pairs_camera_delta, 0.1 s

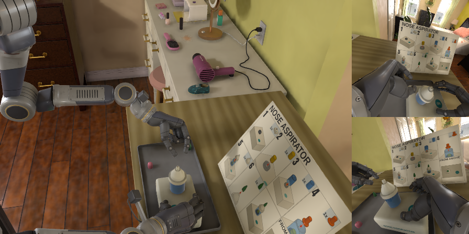R 13 239 923, 6 -9 99, 98 -18 -8, 71, tips 15 4 124, 21 90 125, 4 89 125, -13 91 122, -21 82 109. L 12 102 976, 28 95 -12, -92 22 -32, 10, tips 15 -29 124, 15 -64 125, 6 -44 74, -10 -40 66, -21 -39 59. Base. Camera 861, 1 -77 -64

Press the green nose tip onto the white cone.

R: position x=-3 y=+3 z=+4 rotation rx=+0.3 ry=-0.8 rz=+0.8 grip=+1 thumb thumb_x=+0 thumb_y=+1 thumb_z=+0 index index_x=+0 index_y=+0 index_z=+0 middle middle_x=+0 middle_y=+0 middle_z=+0 ring ring_x=-1 ring_y=-1 ring_z=+0 little little_x=-5 little_y=-5 little_z=+1 | L: position x=+5 y=-12 z=+52 rotation rx=+5.0 ry=-6.9 rz=-1.8 thumb thumb_x=+0 thumb_y=+0 thumb_z=+0 index index_x=+0 index_y=+0 index_z=+0 middle middle_x=+0 middle_y=+0 middle_z=+0 ring ring_x=+0 ring_y=+0 ring_z=+0 little little_x=+0 little_y=+0 little_z=+0 | base forward=+0 left=+0 turn_left=+0.0
